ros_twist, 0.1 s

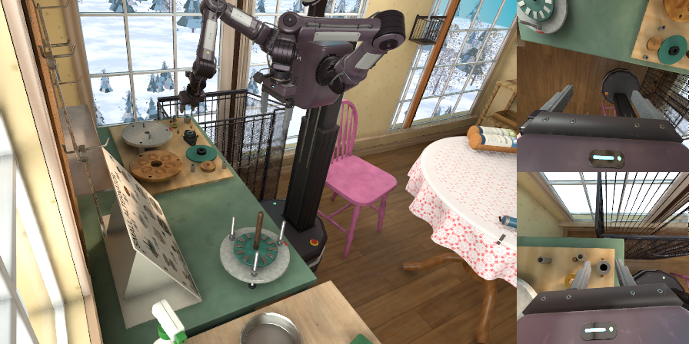R 447 -321 79, 0 -50 -86, -100 0 0, 45. L 426 284 323, 0 0 -100, 0 -100 0, 110. Base. Camera 1107 1092 836, -51 -64 -57, -82 56 11

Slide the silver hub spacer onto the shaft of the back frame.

right_twist: {linear: {x: -0.005, y: 0.000, z: -0.102}, angular: {x: 0.00, y: 0.00, z: -0.04}}
right_gripper: {position: 0.045}
left_twist: {linear: {x: 0.000, y: 0.000, z: 0.000}, angular: {x: 0.00, y: 0.00, z: 0.00}}
left_gripper: {position: 0.110}
cmd_vel: {linear: {x: 0.000, y: 0.000}, angular: {z: 0.00}}
